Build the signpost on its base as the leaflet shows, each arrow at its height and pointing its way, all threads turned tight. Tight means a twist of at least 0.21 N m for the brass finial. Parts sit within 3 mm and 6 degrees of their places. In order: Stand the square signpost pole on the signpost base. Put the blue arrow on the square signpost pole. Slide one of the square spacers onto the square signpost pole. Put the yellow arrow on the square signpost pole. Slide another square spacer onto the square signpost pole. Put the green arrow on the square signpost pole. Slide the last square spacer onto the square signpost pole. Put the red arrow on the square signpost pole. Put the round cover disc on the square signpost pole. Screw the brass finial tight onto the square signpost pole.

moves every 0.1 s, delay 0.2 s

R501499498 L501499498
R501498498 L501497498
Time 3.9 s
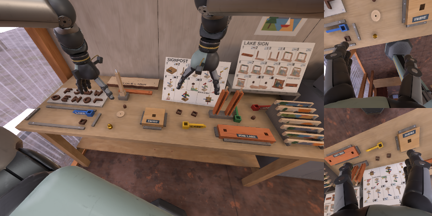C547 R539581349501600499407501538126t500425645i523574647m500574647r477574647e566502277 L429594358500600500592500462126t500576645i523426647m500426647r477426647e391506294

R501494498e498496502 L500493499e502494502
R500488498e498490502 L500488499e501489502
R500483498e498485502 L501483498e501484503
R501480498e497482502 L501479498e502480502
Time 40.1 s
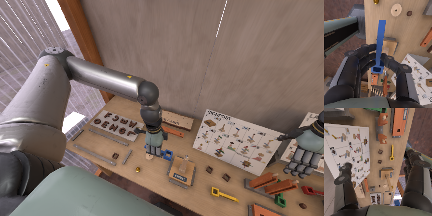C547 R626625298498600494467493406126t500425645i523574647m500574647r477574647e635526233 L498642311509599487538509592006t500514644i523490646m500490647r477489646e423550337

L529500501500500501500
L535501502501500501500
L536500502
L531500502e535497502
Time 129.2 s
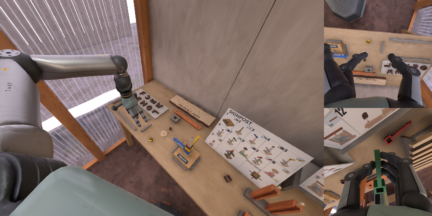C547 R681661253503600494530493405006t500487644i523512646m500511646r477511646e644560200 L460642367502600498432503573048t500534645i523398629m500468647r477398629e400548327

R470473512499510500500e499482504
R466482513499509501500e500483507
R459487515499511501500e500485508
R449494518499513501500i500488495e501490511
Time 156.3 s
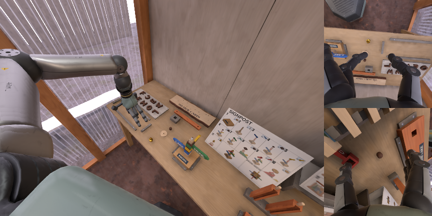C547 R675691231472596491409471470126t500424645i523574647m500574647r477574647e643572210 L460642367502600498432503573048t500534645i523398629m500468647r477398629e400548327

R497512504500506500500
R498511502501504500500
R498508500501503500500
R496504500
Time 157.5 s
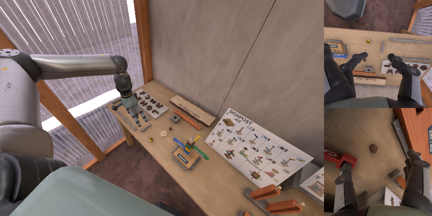C547 R666699238471596494407471480126t500424645i523574647m500574647r477574647e642575210 L460642367502600498432503573048t500534645i523398629m500468647r477398629e400548327

R480499507
R483499506
R485499505
R488499504
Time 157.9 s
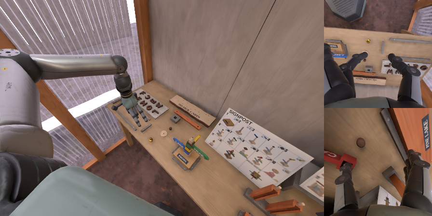C547 R656699242471596494407471480126t500424645i523574647m500574647r477574647e643574207 L460642367502600498432503573048t500534645i523398629m500468647r477398629e400548327

R490498503
R495492501
R499486499
R501481498
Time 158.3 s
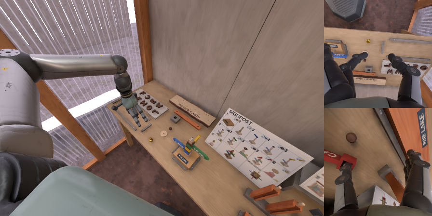C547 R653698243471596494407471480126t500424645i523574647m500574647r477574647e643573206 L460642367502600498432503573048t500534645i523398629m500468647r477398629e400548327

R500481499
R500487499
hold
hold
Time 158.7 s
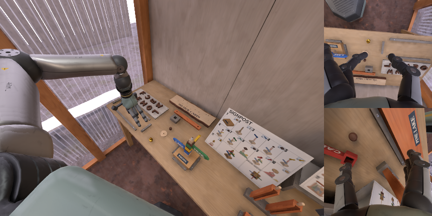C547 R653690243471596494407471480126t500424645i523574647m500574647r477574647e643569202 L460642367502600498432503573048t500534645i523398629m500468647r477398629e400548327

hold
hold
R507497498499495498500t500502500i500498500m500498500r500498500
R516495497498489497500t500505500i500495500m500495500r500495500
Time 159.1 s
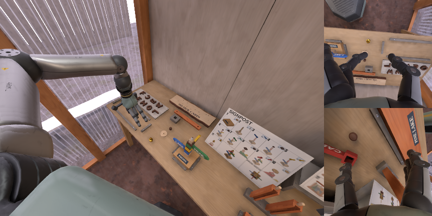C547 R653690243471596494407470480126t500424645i523574647m500574647r477574647e643569202 L460642367502600498432503573048t500534645i523398629m500468647r477398629e400548327

R522493496498483495500t500508500i500492500m500492500r500492500
R526493496498478493500t500510499i500490499m500490499r500490499
R530492496499473490500t500510499i500489499m500490499r500490499
R531492494499470489500t500508499i500489499m500490499r500489499
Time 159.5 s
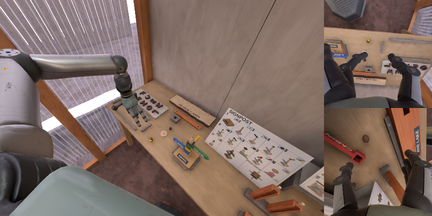C547 R663688242480597486412476458116t500432646i523565647m500566647r477565647e643569206 L460642367502600498432503573048t500534645i523398629m500468647r477398629e400548327

R532492493500470489500t500507500i500490500m500490500r500489500
R532494494501471490500t500506500i500490500m500489500r500489500
R529499494502476491500t500507500i500489500m500488500r500489500e500494495
R525504495502482493500t500508499i500488500m500488500r500488500
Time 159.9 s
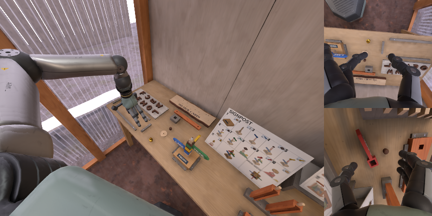C547 R678686239503598482437488423095t500441645i523553646m500553646r477552646e644567204 L460642367502600498432503573048t500534645i523398629m500468647r477398629e400548327

R515509497501490496500t500508499i500488500m500488500r500488500
R505513498t500509499i500488500m500488500r500488500
R500509499t500509500i500488500m500488500r500488500
Rt500510500i500488500m500488500r500488500
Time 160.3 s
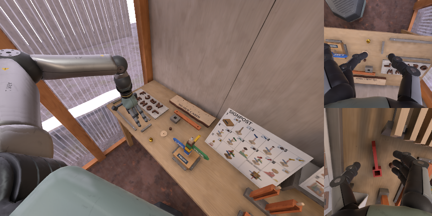C547 R686690238512598485451493413073t500449645i523539646m500539646r477539646e643568205 L460642367502600498432503573048t500534645i523398629m500468647r477398629e400548327

Rt500510500i500488500m500488500r500488500
Rt500510500i500494500m500494500r500495500
Rt500511500i500495500m500495500r500495500
Rt500512500i500497500m500497500r500497500
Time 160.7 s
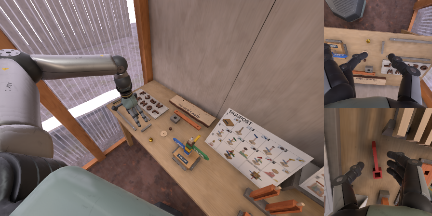C547 R686691238512598485450493413050t500459645i523526646m500526646r477526646e644568205 L460642367502600498432503573048t500534645i523398629m500468647r477398629e400548327

Rt500512500i500497500m500497500
Rt500501500i500499500m500499500r500499500
Rt500506498i500495499m500495499r500495499
R499499499t500501500i500499500m500499500r500499500
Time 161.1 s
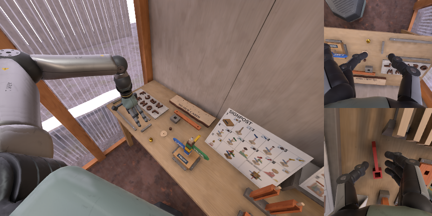C547 R686691238512598485450493413036t500470645i523524646m500524646r477524646e643568205 L460642367502600498432503573048t500534645i523398629m500468647r477398629e400548327

Rt500504500
Rt500503501
R500505500t500500501
R501513501t500507498i500497499m500497499r500497499
R501520501t500501500i500501500m500501500r500501500
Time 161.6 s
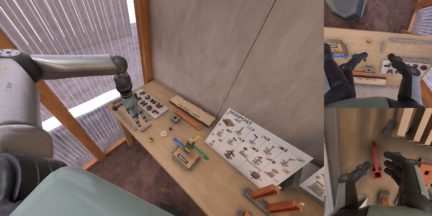C547 R686691238512598485450493413031t500473645i523522646m500522646r477522646e644568205 L460642367502600498432503573048t500534645i523398629m500468647r477398629e400548327

R502523501t500503499i500499500m500499500r500499500
R502522500t500498501i500501501m500501501r500501501
R501519499t500502501i500499501m500499501r500499501
R500515499t500504500i500498500m500498500r500498500
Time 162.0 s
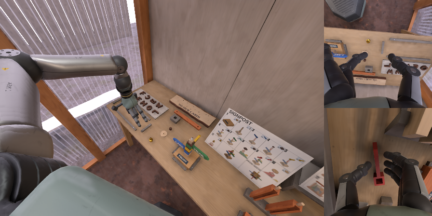C547 R687700239512598485450493413029t500476644i523522646m500522646r477522646e643573211 L460642367502600498432503573048t500534645i523398629m500468647r477398629e400548327

R499511499t500499500i500499500m500499500r500499500
R499506499t500501500
hold
hold
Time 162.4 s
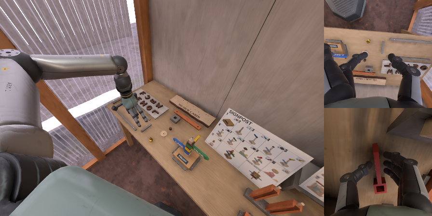C547 R687707238512598485450493413026t500477645i523521647m500521647r477521647e642578216 L460642367502600498432503573048t500534645i523398629m500468647r477398629e400548327

Ri500499500m500499500r500499500
Rt500503500i500496500m500496500r500496500
Rt500504500i500495500m500495500r500495500
Rt500504500i500495500m500495500r500495500
Rt500504500i500495500m500495500r500495500
Rt500504500i500495500m500495500r500495500
